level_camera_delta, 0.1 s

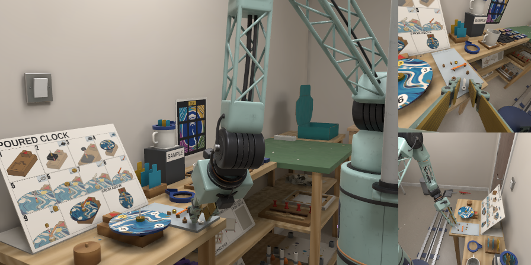R 3 371 1000, -23 68 70, 94 -2 33, 28. Camera 1212, 0 14 99, 100 1 0

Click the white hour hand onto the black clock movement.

R500503500500500500500
